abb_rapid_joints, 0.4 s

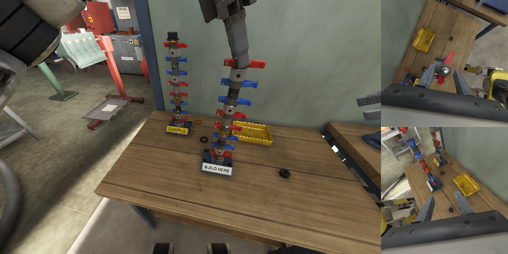R joints 147 105 -111 111 -56 88 -36, 345 -367 302, 44 63 -64, 82 -57 1, 51. L joints 113 5 -71 70 114 -92 162, 411 -100 381, -2 -42 -91, -100 5 0, 46. Torso joints 304. Base. Head 0 42. Camera 124 0 444, 75 0 -66, 0 -100 0
T_ROB_R: MoveAbsJ [146.7,105.1,-110.9,111.4,-56.4,87.6,-35.8], vmax, fine, tool0;
T_ROB_R: g_MoveTo 50.5;
T_ROB_L: MoveAbsJ [112.7,4.6,-71.2,70.1,114.4,-92.4,162.2], vmax, fine, tool0;
T_ROB_L: g_MoveTo 46.0;
Set_torso [304.0];
Set_base [0.0,0.0,0.0];
Set_head [0.0,41.7];

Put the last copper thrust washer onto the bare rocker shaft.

T_ROB_R: MoveAbsJ [140.4,95.8,-119.9,113.5,-56.7,69.4,-37.2], vmax, fine, tool0;
T_ROB_R: g_MoveTo 62.5;
T_ROB_L: MoveAbsJ [115.7,12.6,-66.9,72.6,117.2,-97.0,164.6], vmax, fine, tool0;
Set_head [0.0,41.5];
